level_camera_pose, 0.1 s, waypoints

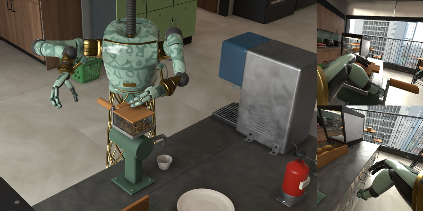R -313 820 1475, 40 82 -41, -72 0 -69, 60, tips 13 3 104, 18 76 105, 3 75 105. L -62 774 1418, -88 47 -3, 12 28 95, 76, tips 13 5 104, 18 -83 105, 4 -85 105. Camera 1083, 2 49 87, 100 -3 0
R422705619540582459428500431060t500500500i500500500m500500500 L485693605412547497512528595076t500500500i500500500m500500500

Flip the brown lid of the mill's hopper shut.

R422705619541581459429500430061 L484694605412548497511527596075t500501500i500500499m498503501
